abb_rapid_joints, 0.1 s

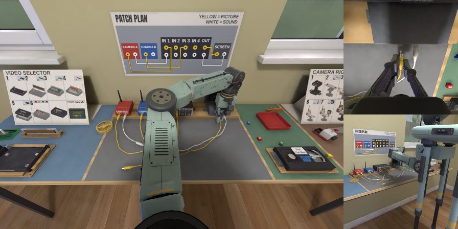R joints -11 99 92 72 -98 -90 -62, 790 -266 52, 2 -1 -100, 1 -100 1, 11. Torso joints 574. Base. Head 0 41. Camera 240 0 552, 76 0 -66, 0 -100 0
MoveAbsJ [-11.1,98.9,92.1,72.4,-98.5,-89.9,-61.8], vmax, fine, tool0;
g_MoveTo 10.9;
Set_torso [574.4];
Set_base [0.0,0.0,0.0];
Set_head [0.0,40.9];

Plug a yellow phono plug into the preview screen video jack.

MoveAbsJ [-10.7,98.7,92.1,71.3,-98.3,-89.9,-61.0], vmax, fine, tool0;
g_MoveTo 0.0;
